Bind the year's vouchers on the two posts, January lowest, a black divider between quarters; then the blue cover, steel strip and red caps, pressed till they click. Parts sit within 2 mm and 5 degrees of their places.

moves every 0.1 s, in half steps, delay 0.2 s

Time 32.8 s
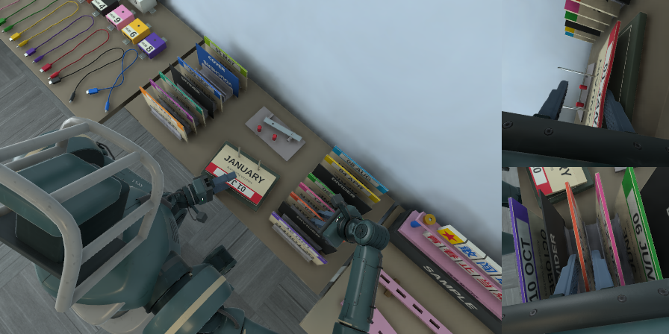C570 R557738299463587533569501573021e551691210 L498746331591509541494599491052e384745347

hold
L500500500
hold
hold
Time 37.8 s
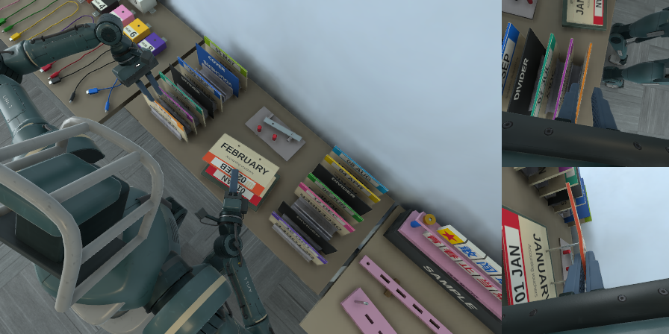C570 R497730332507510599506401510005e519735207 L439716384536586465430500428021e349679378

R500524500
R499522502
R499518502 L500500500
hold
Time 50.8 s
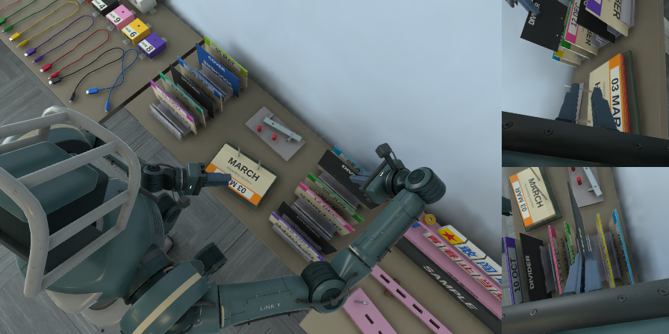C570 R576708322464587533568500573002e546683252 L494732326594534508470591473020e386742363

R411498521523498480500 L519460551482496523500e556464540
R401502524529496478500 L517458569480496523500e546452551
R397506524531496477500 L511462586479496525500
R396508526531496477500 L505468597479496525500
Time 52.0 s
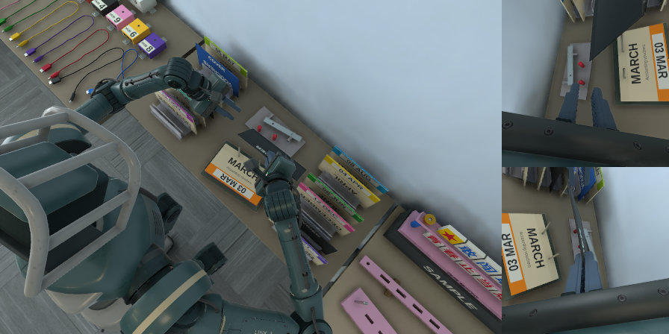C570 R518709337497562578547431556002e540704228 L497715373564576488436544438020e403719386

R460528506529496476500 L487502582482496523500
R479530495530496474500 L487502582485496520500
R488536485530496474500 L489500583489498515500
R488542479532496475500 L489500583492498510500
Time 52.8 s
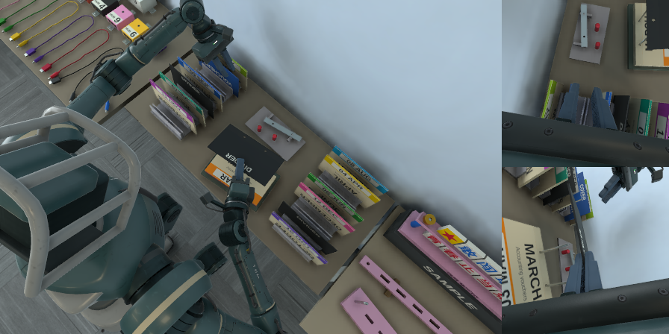C570 R500724337507520598514403519002e521726213 L492715409543586471431510429020e410703393

R487504481 L490500579
R496500492 L491502571
R501500498 L494502555
L496500537
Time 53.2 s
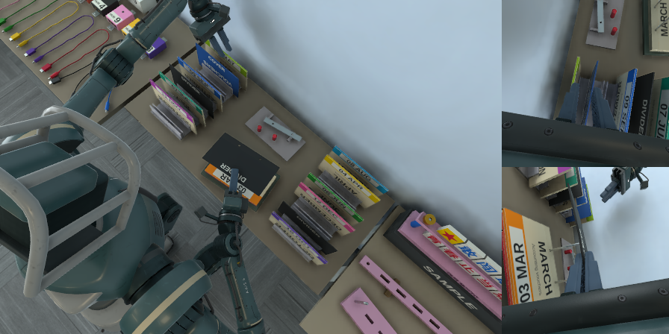C570 R497728331507514599509401513002e513728205 L490715427543586471431510428020e414694395

L498500518
L498502506500500500500
hold
L500500500
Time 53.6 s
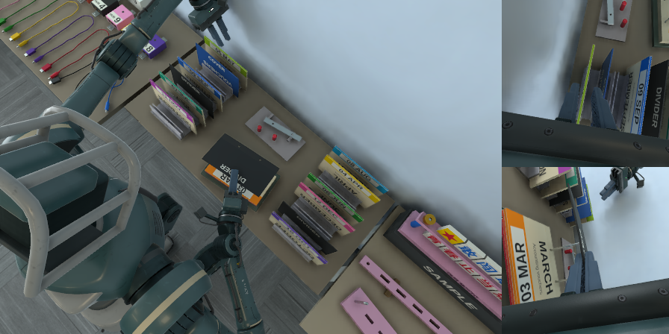C570 R497728331507514599509401513002e513728205 L488715436542586472431511428020e419686395

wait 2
R500504500502500501500
R500512500
R500520500
R500522500
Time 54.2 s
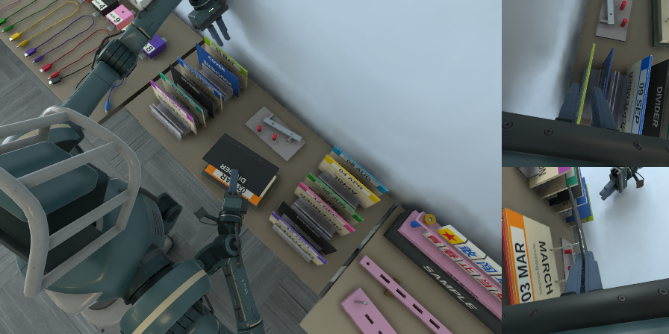C570 R497728331507514599509401513002e513728204 L488715436543586472431511428020e419686395

R500524500
R500526500
R500524500
R500518500
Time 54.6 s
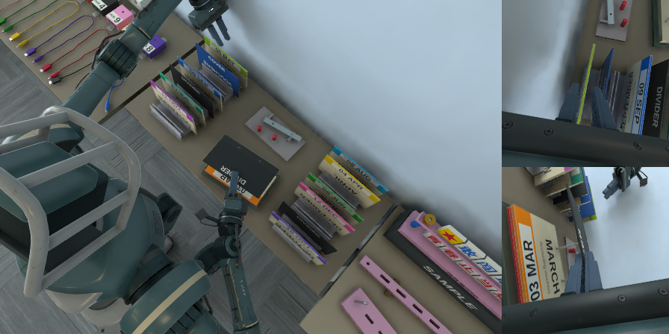C570 R497733331507513599509401513002e509730203 L488715436543586472431511428020e419686395

R500512500
hold
hold
R500508500
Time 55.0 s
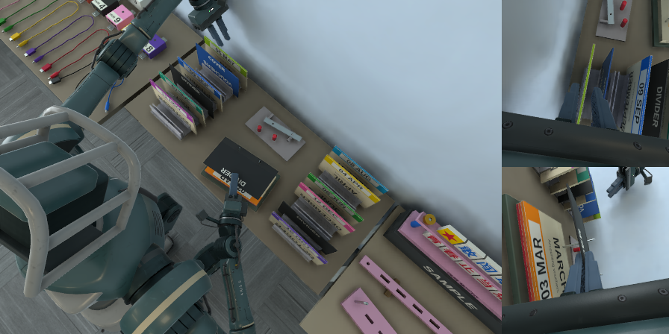C570 R497737331507513599509401513002e506731203 L488715436543586472431511428020e419686395

R500520500
R500536500
R500544500500500500518
R500538500
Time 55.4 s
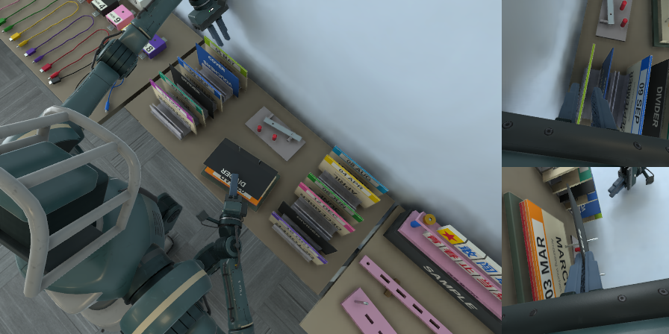C570 R497739331507513599509401513002e505732202 L488715436543586472431511428020e419686395

R500526500
R500514500
hold
hold
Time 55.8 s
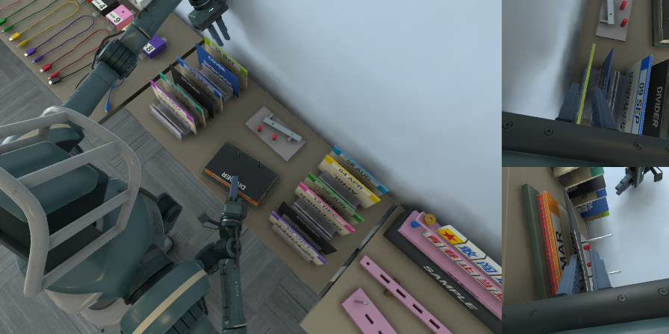C570 R497747331507513599509401513020e499735202 L488715436543586472431511428020e419686395

hold
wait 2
R493500489
R485500476
R476500465
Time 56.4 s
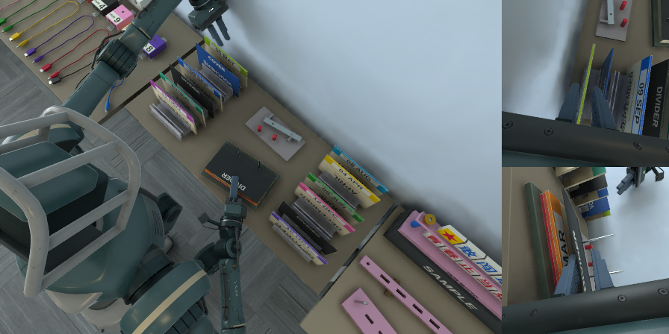C570 R497747331507513599509401513020e498735202 L488715436543586472431511428020e419686395

R471500461
R479498470497500501500
R492494487494502504500
R504482501488502511500e563480508
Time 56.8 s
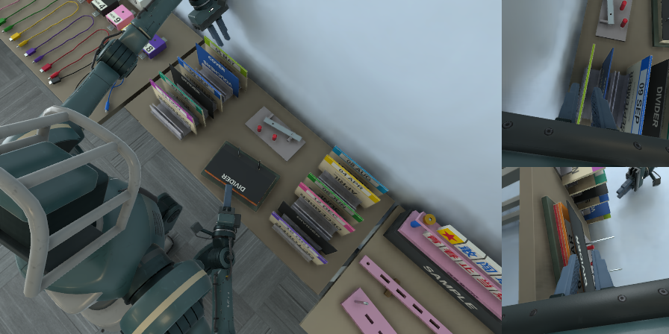C570 R491747323507514599509401513020e492733195 L488715436543586472431511428020e419686395

R511470510482502517500e601472526
R519466519474504521500e613468546
R522464529471504524500e605474565
R528462537471504524500e592478579
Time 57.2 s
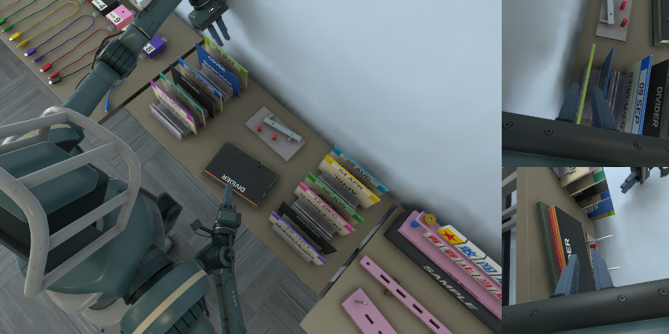C570 R493743324507525597519405523020e503729196 L488715436543586472431511428020e419686395

R534460543468504525500
R542454544468504525500
R551452538471504524500
R570454530471502524500
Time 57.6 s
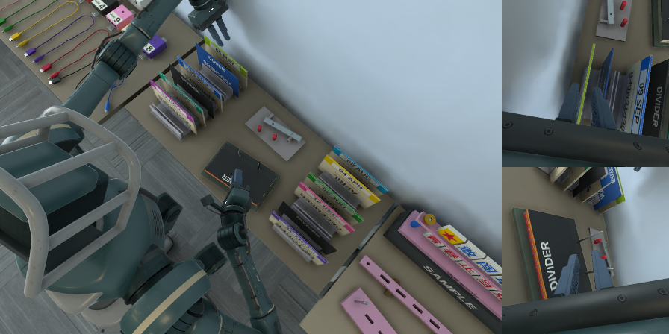C570 R499734332503548588536417543020e523724213 L488715436542586472431511428020e419686395

R588460521470502526500
R596472509470504526500
R596484498470504526500
R597490488471504524500
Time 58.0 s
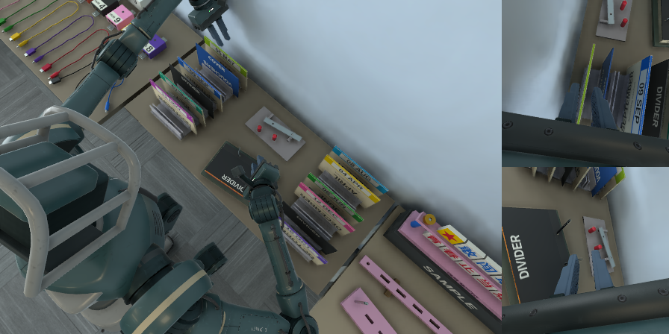C570 R516726338495566575550437559020e536714227 L488715436543586472431511428020e419686395

R596490484471504524500
R597490482470504526500
R599490483470504526500
R601490483471504522500
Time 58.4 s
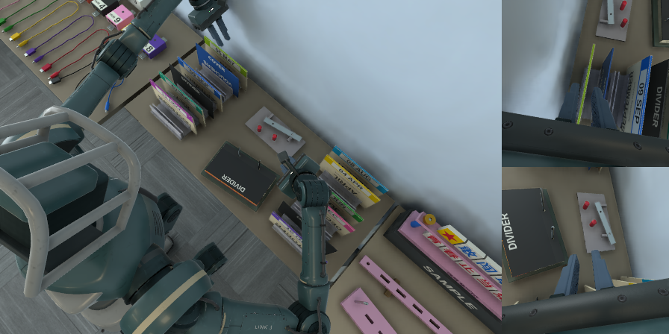C570 R537724336484580558561462569020e541705232 L488715436543586472431511428020e419686395

R603490482474504521500
R604488484480504516500
R604490484486504510500
R602492484
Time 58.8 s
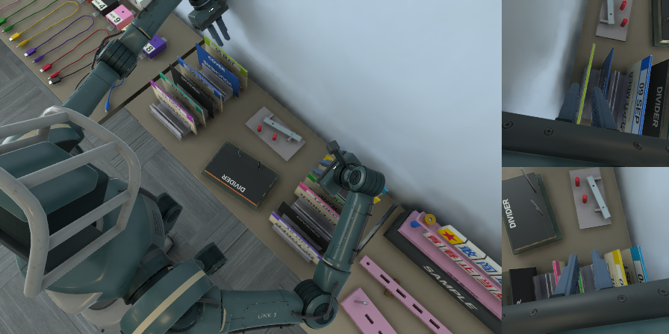C570 R559721332470586542567488573020e544698243 L488715436543586472431511428020e419686395

R600492485
R580490489
R553492493
R527498496
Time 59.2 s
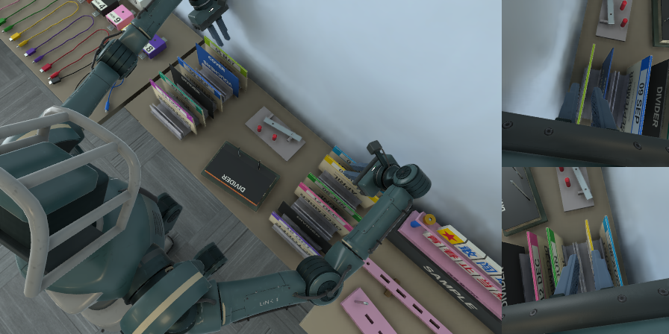C570 R580718329467586539568493573020e545688256 L488715436542586472431511428020e419686395

R509500499
hold
hold
R503512499
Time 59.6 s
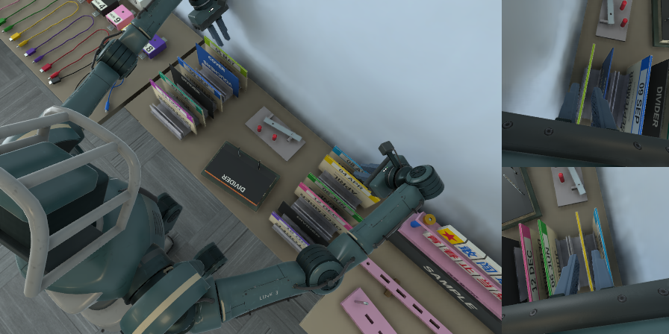C570 R585717328468587538568493573020e544683261 L488715436543586472431511428020e419686395

R504526499
R504546501
R499562502
R500570500
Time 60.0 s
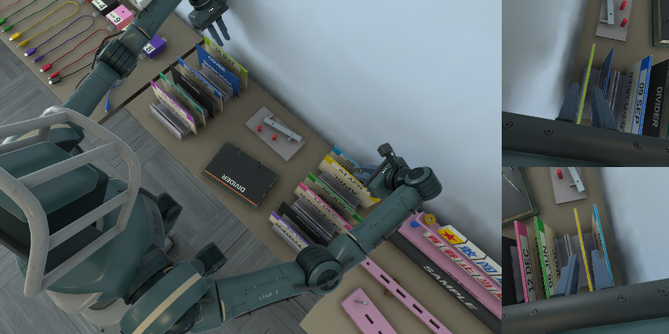C570 R585721328469587538568493573020e544684261 L488715436543586472431511428020e419686395

R503568499
R502552501
R500532500
R500516500
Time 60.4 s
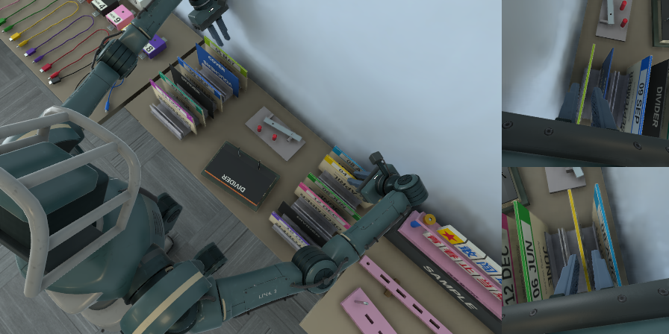C570 R585735328468587538568493573020e543690261 L488715436543586472431511428020e419686395

hold
hold
R500500500500500500480
hold
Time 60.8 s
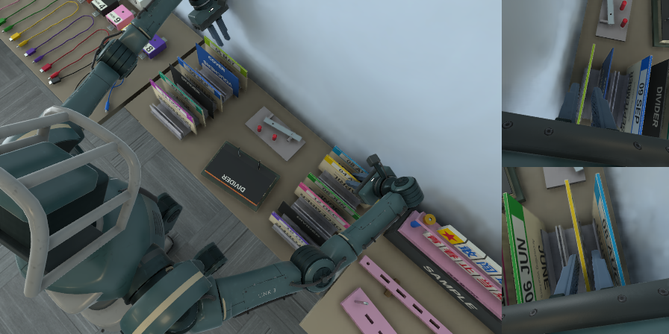C570 R585738328469587538568493573020e543692262 L488715436543586472431511428020e419686395

hold
hold
hold
hold
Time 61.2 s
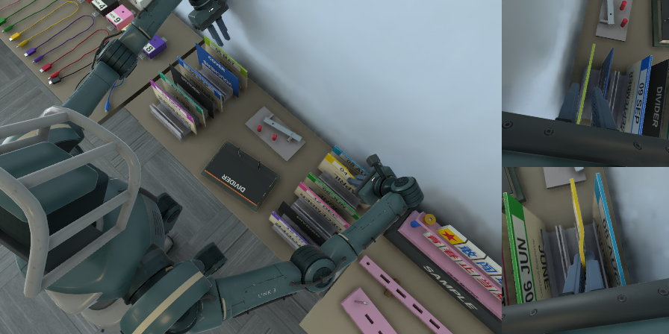C570 R585738328468587538568493573005e543692262 L488715436543586472431511428020e419686395

R499482502
R499458502
R500426500
R500406500e509454497
R500394500
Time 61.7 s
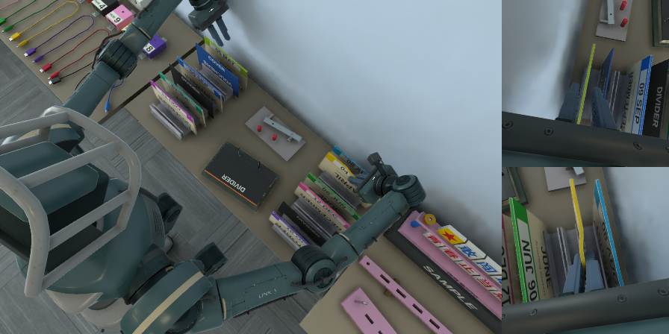C570 R585734329468587538568493573005e543691262 L488716436542586472431510428020e419686395

R497396501
R486412504503500499500
R472434508506500496500
R455462508511498493500
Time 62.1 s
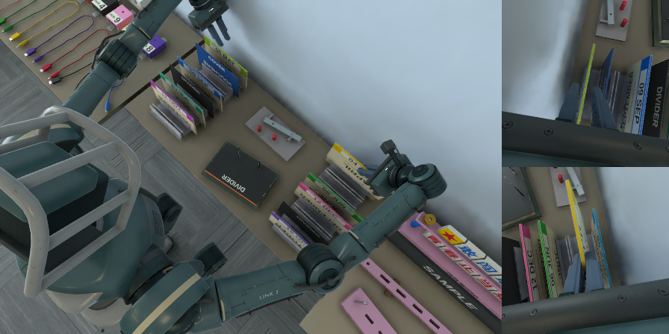C570 R585713329469587539569492572005e544680262 L488715436543586472431511428020e419686395

R442488508514498490500
R436500508517498487500e505546430
R423502510520496484500
R411504512525496481500
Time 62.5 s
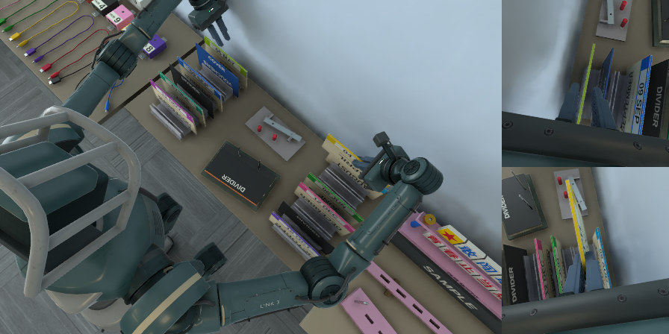C570 R577704331474586544567483572005e546685253 L488716436543586472431510428020e419686395

R403506514528496480500
R400508515529496478500
R398512516529494476500
R398514516531494477500
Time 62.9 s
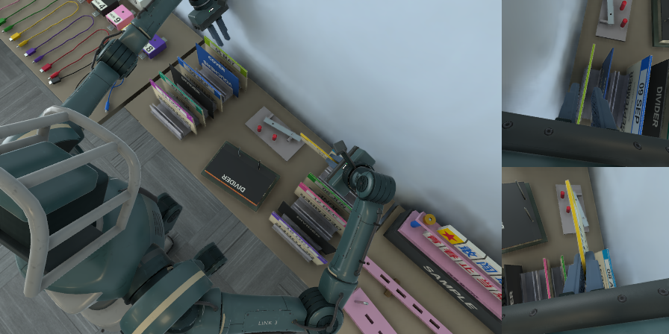C570 R558705333485580559562462568005e545694237 L488715436543586471431510428020e419686395

R399516517531494477500
R399518517529496476500
R397522518529496476500
R398524516529494476500
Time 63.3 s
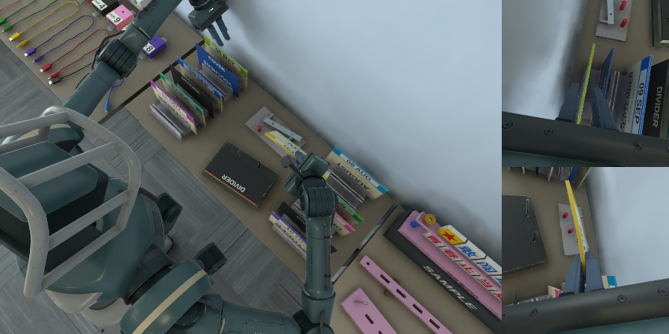C570 R537708336495566575551437559005e541702226 L488715436543586471431510428020e419686395

R403526514529494476500
R410526512531496477500
R429526506531496477500e453566489
R451528496530496474500e449554468
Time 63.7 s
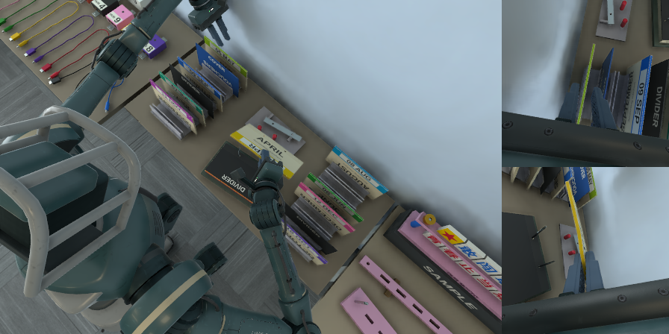C570 R514713339503548588536418544005e535713224 L488715436543586472431510428020e419686395

R470536488530496474500e442544447
R481542481529496476500e432538433
R487546477526498479500e429532434
R487542475520498484500
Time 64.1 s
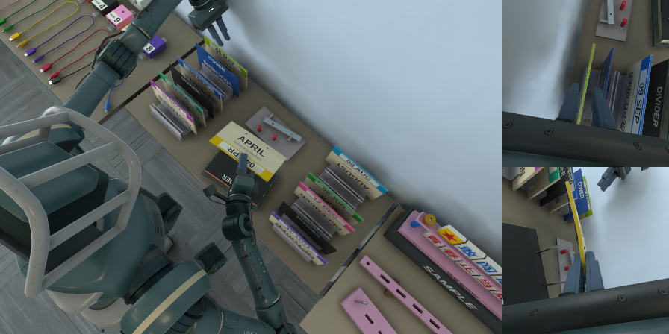C570 R502719339507526596519405524005e524725218 L488715436543586472431510428020e419686395

R483530475512498489500
R483514475
R489502484
hold
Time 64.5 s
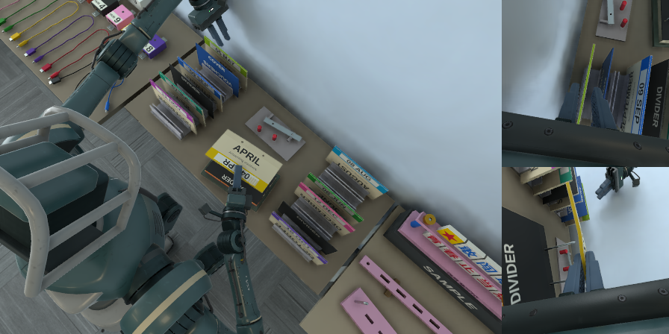C570 R499728333507510599507401509005e510731206 L488715436543586472431510428020e419686395

R500500500501500498500
hold
hold
R500506500
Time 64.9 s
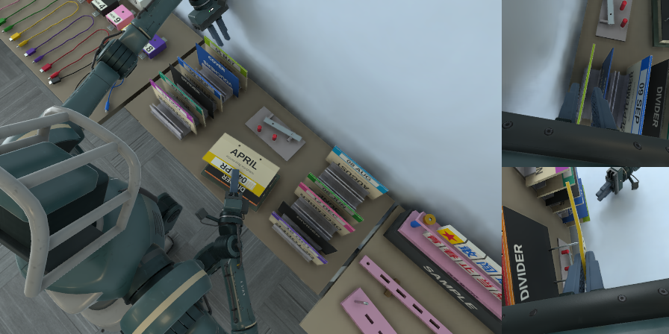C570 R497728331507509599507401509005e508731203 L488715436543586472431510428020e419686395

R500514500499502502500
R500520500
R500524500
R500526500
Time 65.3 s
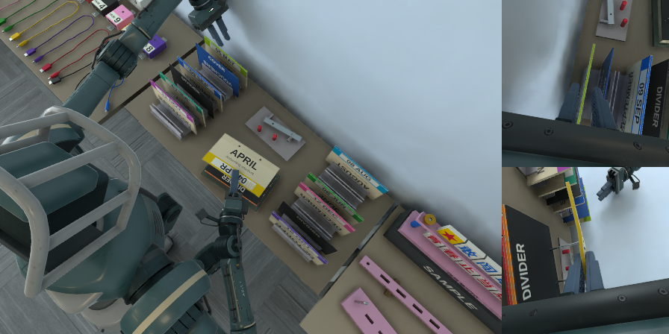C570 R497730331508510599507401509005e507732203 L488715436543586472431510428020e419686395

R500526500
R500522500
R500516500
R500508500
